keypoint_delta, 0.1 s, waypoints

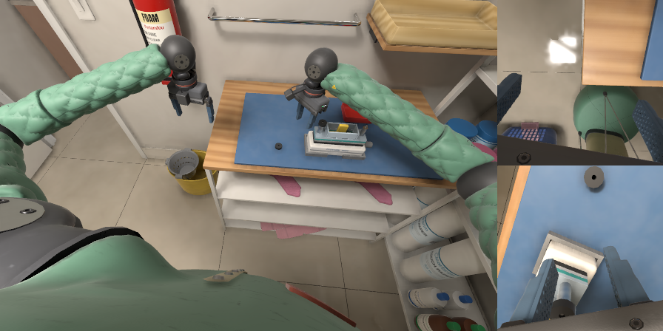R 201 532 565, 0 100 1, -54 -1 84, 46. L -183 496 552, 0 100 0, 96 0 -29, 110. Base. Camera 693, 0 82 57, 100 0 0

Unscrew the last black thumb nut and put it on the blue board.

R521487502481500490518501506 L501500499500499501500499501 B500501500
